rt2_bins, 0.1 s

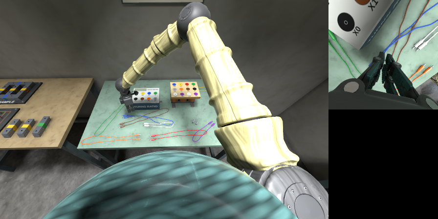R 711 68 92, -2 2 -100, -99 -14 2, 6. Base. Head -16 53. Camera 122 -22 809, 58 -17 -80, -28 -96 0

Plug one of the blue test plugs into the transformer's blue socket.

0 128 147 126 126 127 127 191 128 128 128 128 128
